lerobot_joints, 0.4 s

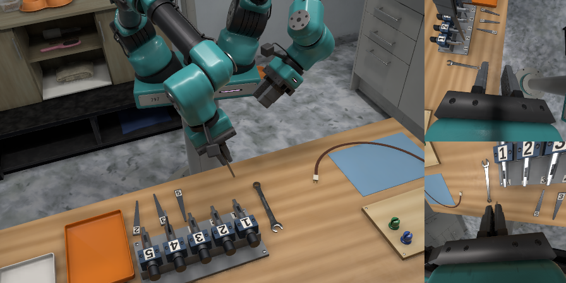R joints -24 53 68 -3 54 9, 743 41 204, 10 34 -94, 28 -91 -30, 4. L joints -2 24 105 43 43 -111, 575 161 236, 23 -74 -64, -97 -22 -10, 28. Camera 1420 -3 832, -76 2 -65, 9 99 -7
{"right_j1.pos": -23.8, "right_j2.pos": 53.1, "right_j3.pos": 67.7, "right_j4.pos": -3.2, "right_j5.pos": 54.3, "right_j6.pos": 9.2, "right_grip.pos": 5, "left_j1.pos": -2.0, "left_j2.pos": 24.1, "left_j3.pos": 105.4, "left_j4.pos": 43.2, "left_j5.pos": 42.8, "left_j6.pos": -110.8, "left_grip.pos": 29}

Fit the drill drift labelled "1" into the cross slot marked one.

{"right_j1.pos": -27.0, "right_j2.pos": 63.5, "right_j3.pos": 53.8, "right_j4.pos": -21.9, "right_j5.pos": 62.8, "right_j6.pos": 22.0, "right_grip.pos": 0, "left_j1.pos": -1.5, "left_j2.pos": 23.6, "left_j3.pos": 105.8, "left_j4.pos": 42.8, "left_j5.pos": 43.4, "left_j6.pos": -111.0, "left_grip.pos": 29}
